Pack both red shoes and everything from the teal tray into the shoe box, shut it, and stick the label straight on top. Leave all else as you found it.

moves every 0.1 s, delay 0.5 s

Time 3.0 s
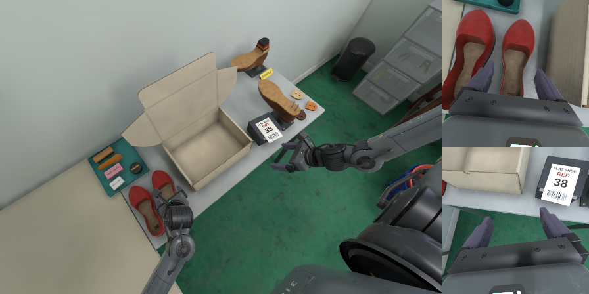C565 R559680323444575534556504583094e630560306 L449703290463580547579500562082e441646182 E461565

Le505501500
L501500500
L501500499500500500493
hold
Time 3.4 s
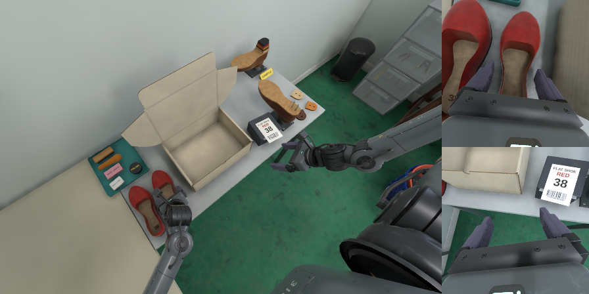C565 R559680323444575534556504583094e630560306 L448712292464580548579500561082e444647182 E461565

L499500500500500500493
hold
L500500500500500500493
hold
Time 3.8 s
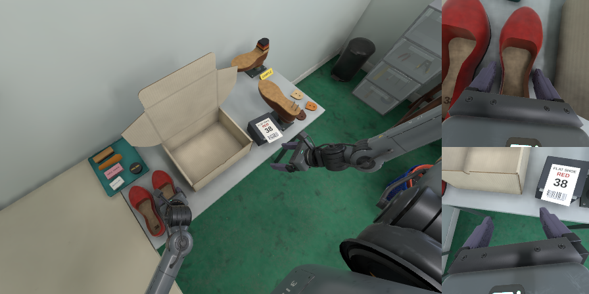C565 R559681323444575534556504583094e630560306 L448713292464580548579500561069e446647182 E461565

hold
L500500500500500500493
hold
hold
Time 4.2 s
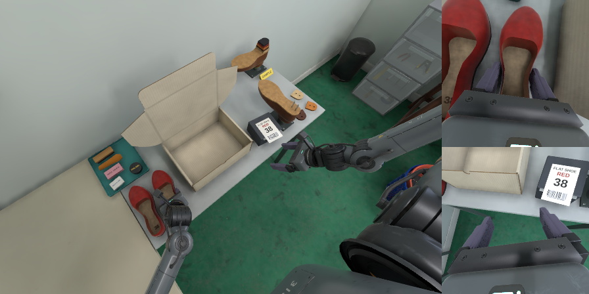C565 R559681323444575534556504583094e630560306 L448713292463580548579500561060e446647182 E461565

L500500500500500500493
hold
hold
L500493500
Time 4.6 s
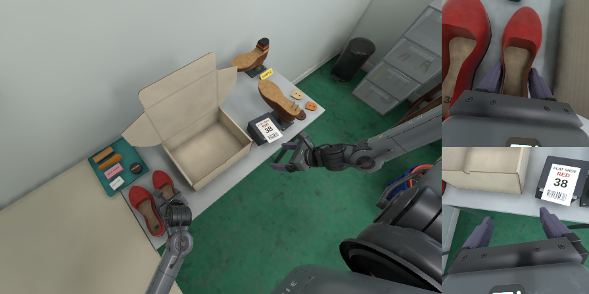C565 R559681323444575534556504583094e630560306 L448713292463580548579500561055e446647182 E461565

L500485500500501500504
L501473499500503500500
L502467495500506500500
L504476489500512500500
L507491484500517501500
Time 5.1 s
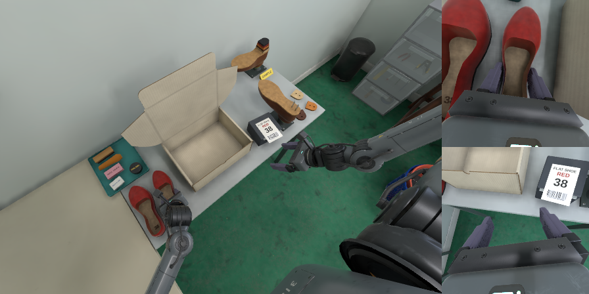C565 R559681323444575534556504583094e630560306 L448712291463580548579500561053e445647182 E461565

L510497478501519501500e496499463
L510496475501519500500
L508496474500519499500
L506496477500519500500
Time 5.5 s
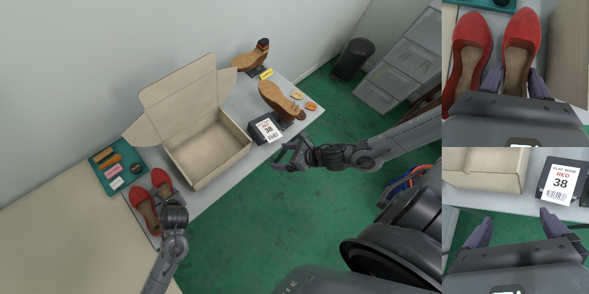C565 R559681323444575534556504583094e630560306 L449701289469580551585500552052e440646176 E461565

L504497484500514500500
L502499491500508500500
L501499498501504500500
hold
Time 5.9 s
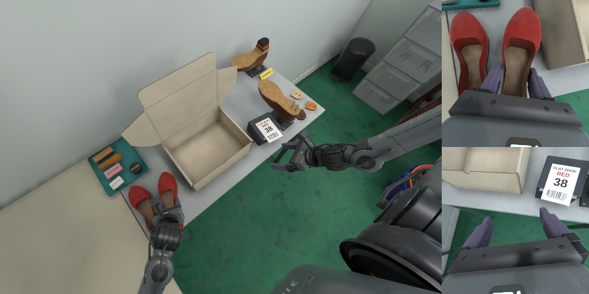C565 R559680323444575534556504583094e630560306 L453699278485580558597500525052e437644160 E461565

hold
L500499500
R500496500e500496500 L500496500e502496499
R500490500e500490500 L500490500e502490499
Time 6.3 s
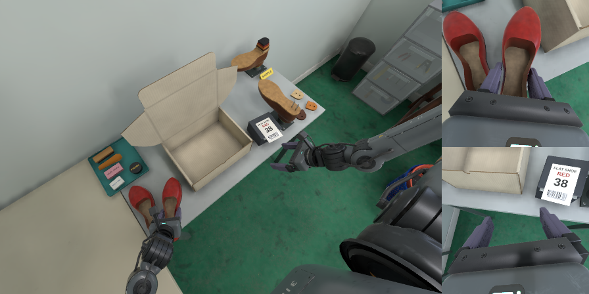C565 R559680323444575534556504583094e630560306 L454698273494580560600500510052e435641154 E461565

R500483500e500483500 L500483500e500483500
R500478500e499478500 L499477500e499480499
R500475500e498474501 L499474500e499479499
R500477501e499477500 L500477500e500480500
R500480501e500480500 L500480500e500480500
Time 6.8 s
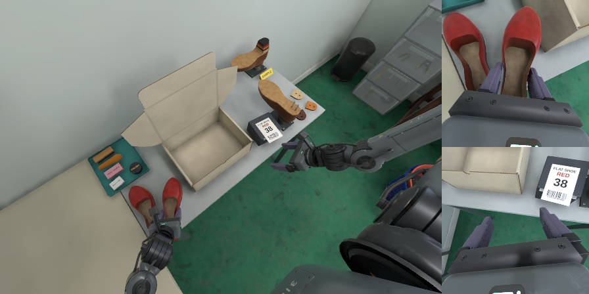C565 R559680323444575534556504583094e630559306 L454698273494580560600500510052e435641154 E461565

R499480500e500480500 L500479500e500480500
R500480500e500480500 L500479500e500480500
R500481500e500481500 L500481500e500480500
R500481500e500481500 L500481500e500480500
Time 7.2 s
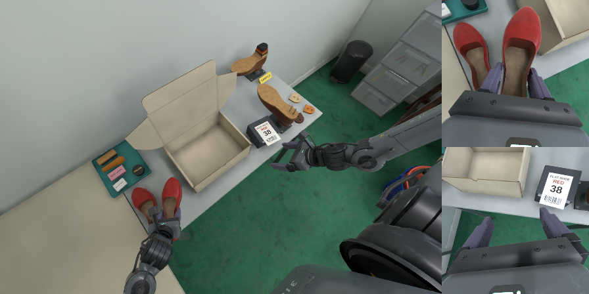C565 R559679323444575534556504583094e630557306 L454697273494580560600500510052e435640154 E461565

R500480500e500481500 L500480500e500480500
R500480500e501481500 L500480500e500480500
R500483500e501483499 L500482500e500480500
R500488500e502489499 L500487500e500481500
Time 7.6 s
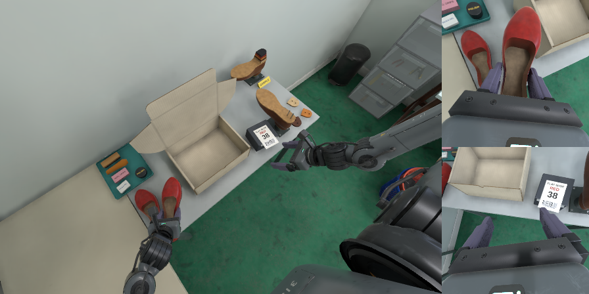C565 R559679323444575534556504583094e630557306 L454696273494580560600500510052e435640154 E461565

hold
hold
L500499500
hold
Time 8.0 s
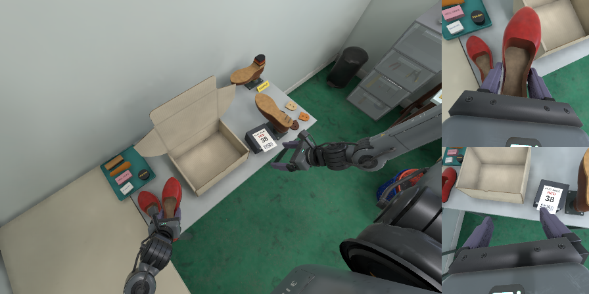C565 R559679323444575534556504583094e630557306 L454697273494580560600500510052e435640154 E461565

hold
hold
B502501495
B507504486
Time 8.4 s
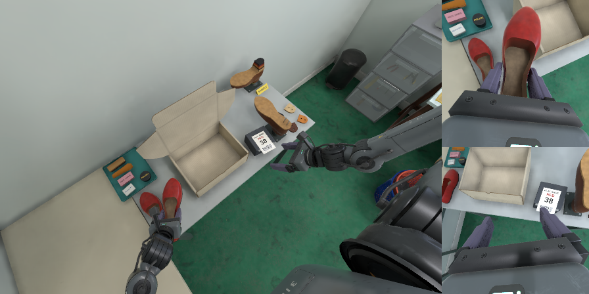C565 R559681323444575534556504583094e630560306 L454699273494580560600500510052e435642154 E461565

B513507474
B518510464
B523512454
B527514446
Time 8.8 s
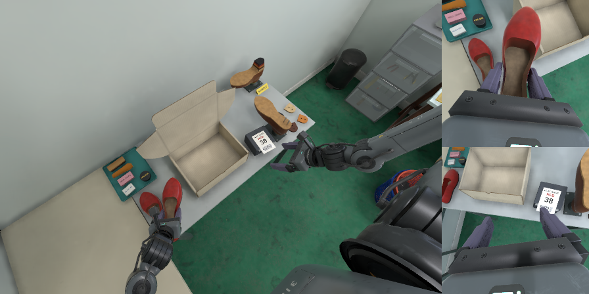C565 R559680323444575534556504583094e630560306 L454698273494580560600500510052e435642154 E461565

B531516439
B534517433
B536518428
B537519424
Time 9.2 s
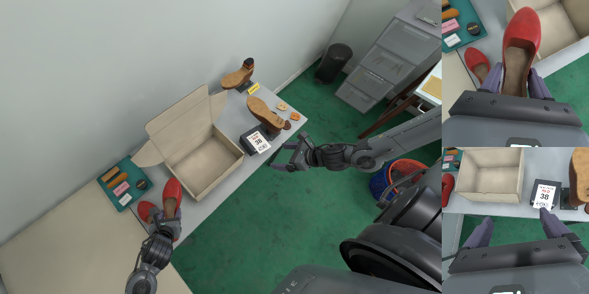C565 R559680323444575534556504583094e630560308 L454698273494580560600500510052e437642152 E461565

B538519424
B538519424
B537518426
B536518429
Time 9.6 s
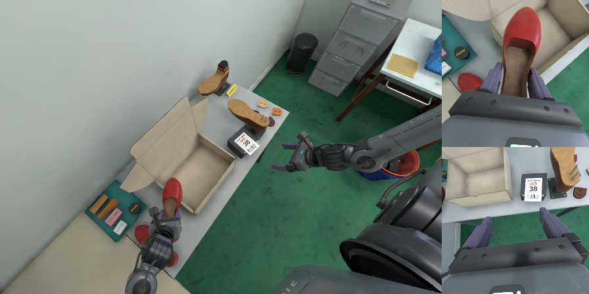C565 R559680323444575534556504583094e630560306 L454698273494580560600500510052e435642154 E461565

B533517434
B529515440
B525513448
B521511458
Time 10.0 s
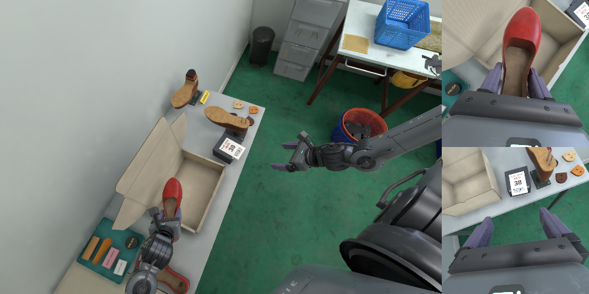C565 R559680323444575534556504583094e630560306 L454698273494580560600500510052e435642154 E461565

B517509468
B511506477
B505503488
hold
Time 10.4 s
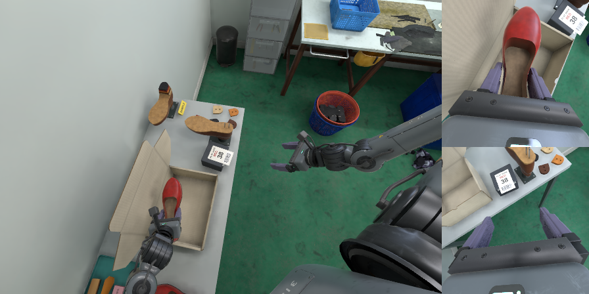C565 R559680323444575534556504583094e630560306 L454698273494580560600500510052e435642154 E461565

hold
hold
hold
E502500
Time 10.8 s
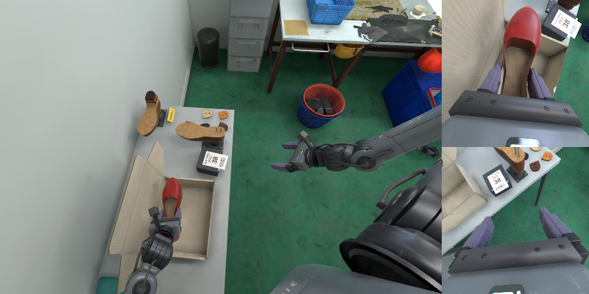C565 R559680323444575534556504583094e630560306 L454698274494580560600500510052e436642153 E461565

E516500
E544501
E577501
E608502
E629502
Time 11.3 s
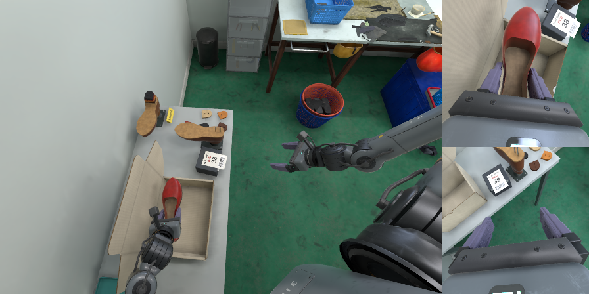C565 R559680323444575534556504583094e630560306 L454698273494580560600500510052e435642154 E461565

E637503
E632502
E614502
E585501
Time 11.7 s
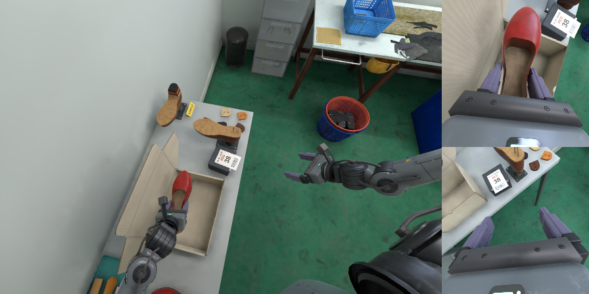C565 R582680304455575548577504564094e645560267 L467698285511580559598500482052e415641176 E477565

E549501
hold
hold
hold
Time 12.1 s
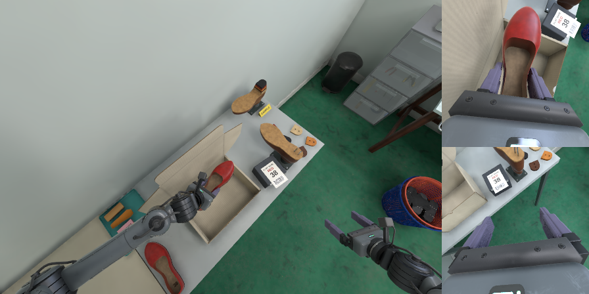C566 R607680248489575565599504512094e640560183 L500698296541580544572500431052e397641232 E510566

hold
hold
hold
L499510501
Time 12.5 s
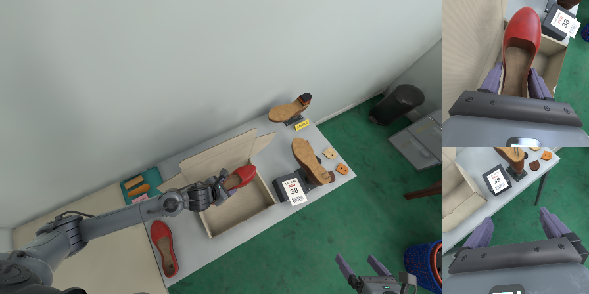C566 R608680231500575566600504495094e630559161 L511698295548580536560500420052e399641250 E520566

L497521503
L496532505500499500500
L495541506
L495545505e510505496
L495545504501499499500
L497546502
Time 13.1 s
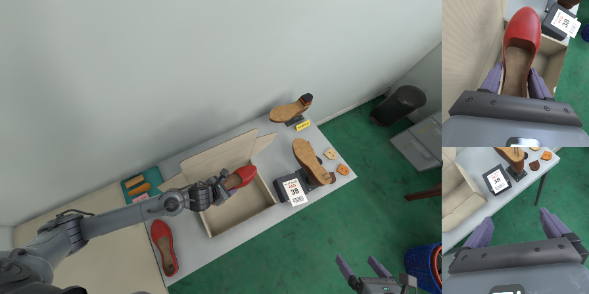C566 R608680230500575566600504495094e629559161 L511701295548580536559500420052e399641250 E520566

L499544501
L499539501
L499532500
L499520500
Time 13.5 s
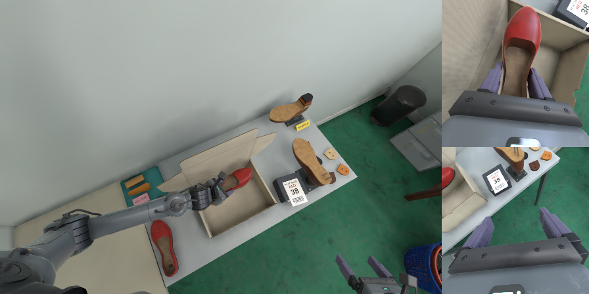C566 R607680230500575566600504495094e629560161 L509720298548580536560500420052e404644249 E520566

L500510500500500501515
L500505500
hold
hold
